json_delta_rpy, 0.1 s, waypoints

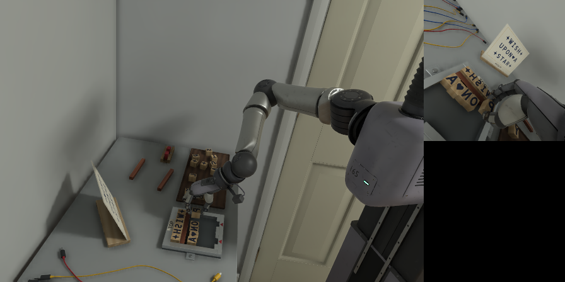R 436 -206 855, 5 -2 -100, 94 -35 6, 20, tips 11 24 105, 20 56 105, 5 57 105, -8 36 47. Base. Camera 681 500 1495, -30 -82 -48, -95 27 14

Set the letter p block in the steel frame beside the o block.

{"arm": {"position": {"x": -0.8, "y": 1.0, "z": -14.2}, "rotation": {"roll": 0.0, "pitch": -0.1, "yaw": -0.2}, "grip": 0.07, "thumb": {"thumb_x": 1.2, "thumb_y": 8.6, "thumb_z": -1.9}, "index": {"index_x": -0.9, "index_y": -3.5, "index_z": -0.8}, "middle": {"middle_x": -0.2, "middle_y": -4.2, "middle_z": -1.4}, "ring": {"ring_x": 0.0, "ring_y": -0.9, "ring_z": 0.7}}}
